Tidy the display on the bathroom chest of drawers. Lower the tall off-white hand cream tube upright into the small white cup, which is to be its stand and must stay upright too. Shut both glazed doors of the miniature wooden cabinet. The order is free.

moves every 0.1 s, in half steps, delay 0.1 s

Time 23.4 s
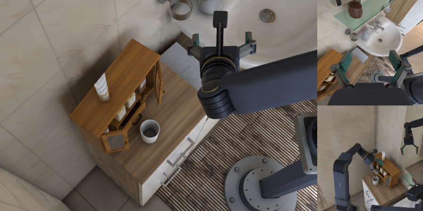C569 R539666349519552583597476492096e596605307

hold
R495516496499494502500
R488544490497484503500
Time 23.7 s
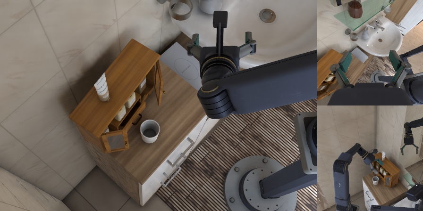C569 R539667349519552583597477493096e596605307

R479568485496474505500
R475582483492470506500
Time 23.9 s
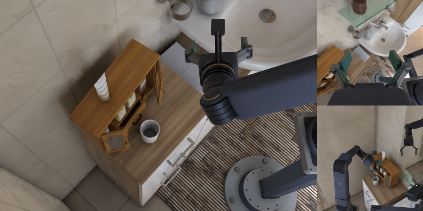C569 R538673348512553584598478501096e595605307

R474588479491466508500
R474590479494464508500
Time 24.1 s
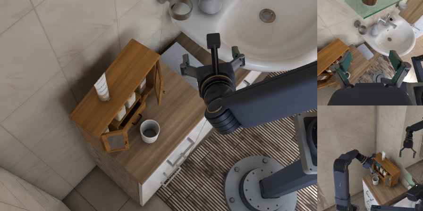C569 R535682346500556583597480513096e594605306

R472592480494466508500
R471592479491466508500
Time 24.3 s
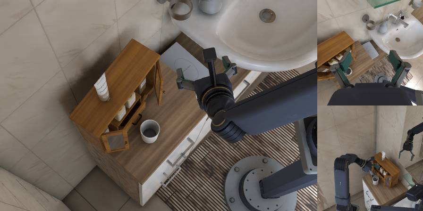C569 R532692344488557581595483526096e591606306

R471590479491464508500
R472590480492464506500
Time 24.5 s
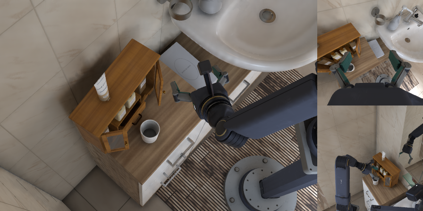C569 R528703341476559577591487539096e586608305

R470590483492466506500
R465590487491466508500
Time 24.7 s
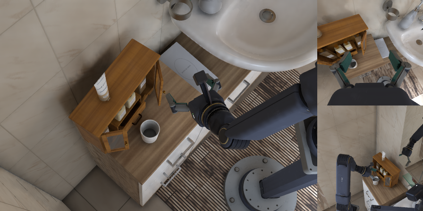C569 R525713339464560572586490551096e580611304

R462584492491466508500
R462574500492470506500
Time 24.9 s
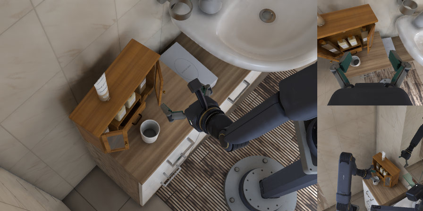C569 R521723338454561565579494561096e572616303

R464558507493474505500
R464538512496480505500
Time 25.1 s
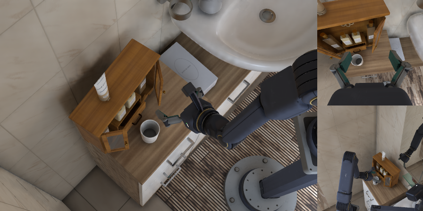C569 R517731338446561558572497570096e565621305

R474518513496488505500
R489506507499494502500
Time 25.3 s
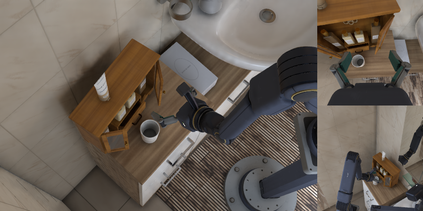C569 R514734339442561553567499574096e560625308

R497500500
hold
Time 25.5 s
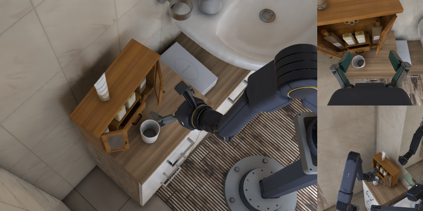C569 R513735340441561552566500575096e559626310

hold
hold
R480500509
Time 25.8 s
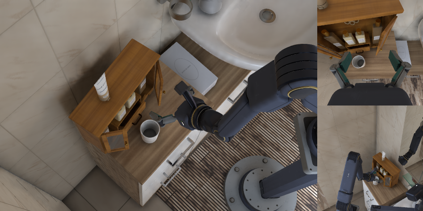C569 R513734340441561552566500575096e559626309

R460500517
R457500514499500502500
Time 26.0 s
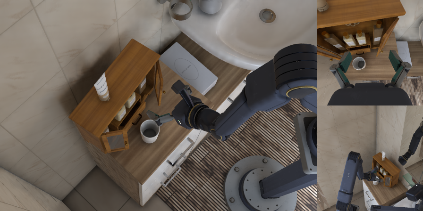C569 R510735341441561552566500575096e559626310

R459500506
R460500501
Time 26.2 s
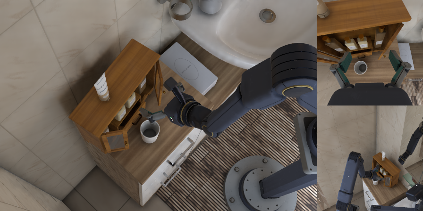C569 R505735342440561552566500575096e558627311

R462500500
R463498504
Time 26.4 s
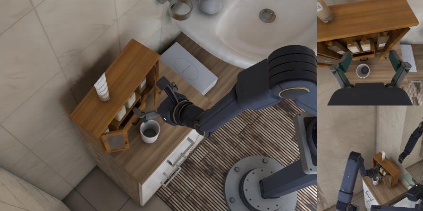C569 R501735342440561552566500575096e557628310

R467498506
R475500508
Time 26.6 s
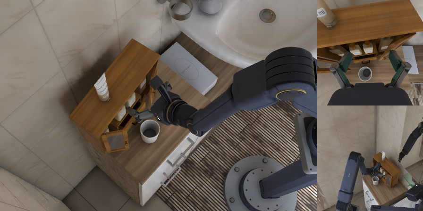C569 R497734343440561552566500575096e556629310

R484500507
R488500506
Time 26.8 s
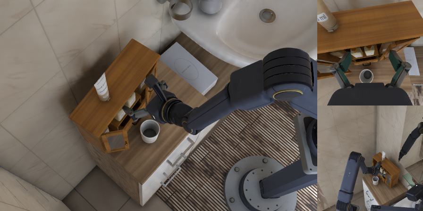C569 R495735344440561552566500575096e556630310

R492500504
R495500503
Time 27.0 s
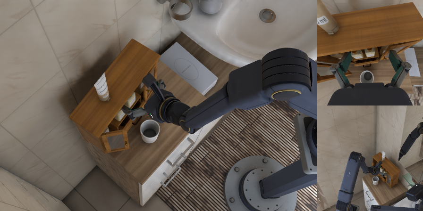C569 R493735344440561552566500575096e555631310

hold
hold
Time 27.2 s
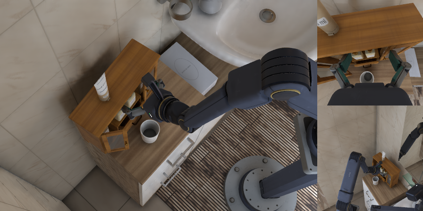C569 R493735344440561552566500575096e555631311

hold
R522500476502498501500
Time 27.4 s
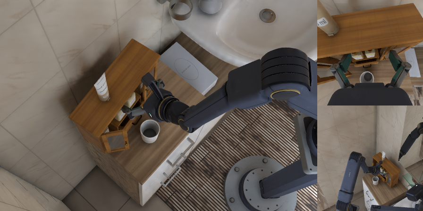C569 R493735344440561552566500575096e555631311

R544500453502494501500
R552500434500492500500
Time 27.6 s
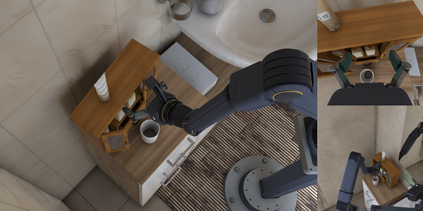C569 R496735341439561551565500576096e556630310

R548500423500490500500
R518500424502492501500
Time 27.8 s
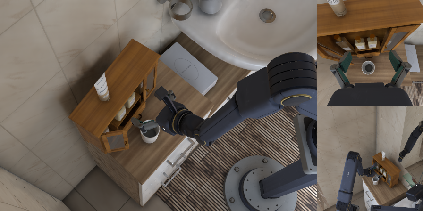C569 R500735335438561550563500578096e557629307

R485502433500492500500
R464502465501494498500
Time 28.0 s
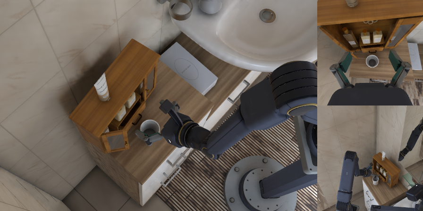C569 R502735325436560548560500580096e558628303

R457500499501494498500
R467498522500494500500
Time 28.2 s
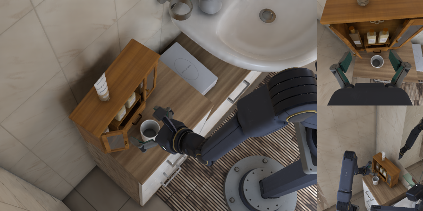C569 R498735323435560546558500582096e557629301

R478500536
R480500540500498500500
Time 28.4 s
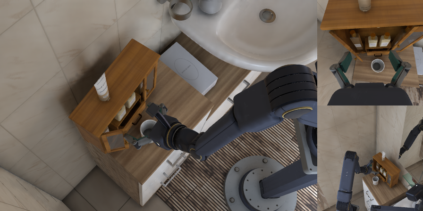C569 R495735326434560545556500583096e557630303

R478500536
R480500528
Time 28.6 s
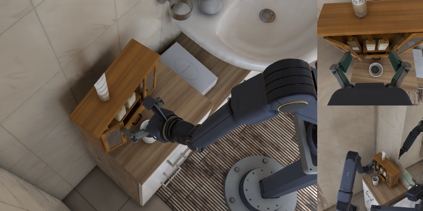C569 R492735330434560545556500583096e556630305

R484500520
R487498513
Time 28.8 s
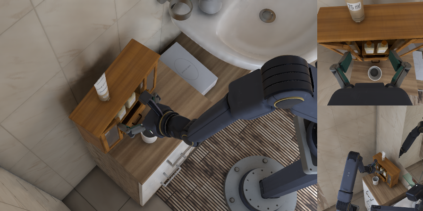C569 R490735333434560545556500583096e555631307

R491500508
hold
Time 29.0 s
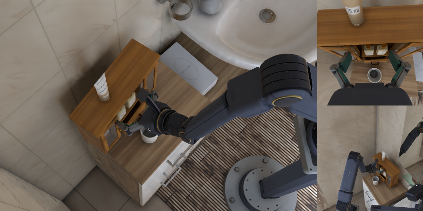C569 R489735334434560545556500583096e555631308

R499500502
hold
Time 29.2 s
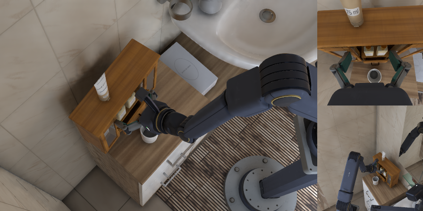C569 R489735334434560545556500583096e555631308

hold
R517480488
R533458475500500503500
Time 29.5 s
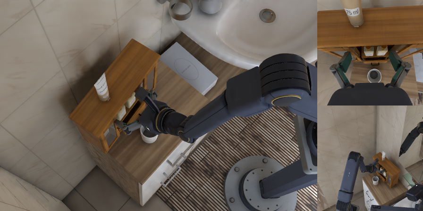C569 R489734334434560545556500583096e555631308

R537436468
R531420466502500501500
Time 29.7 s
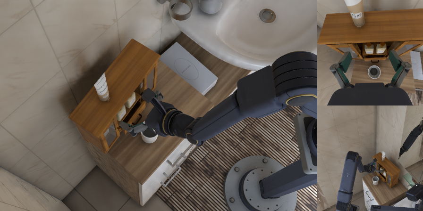C569 R493728331433559545556500583096e558627307

R513408472
R494404479502500501500
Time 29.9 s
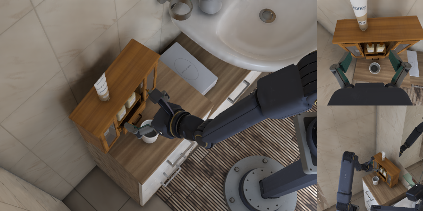C569 R496721328433559545555500583096e566620304

R480412489
R470426502500500503500
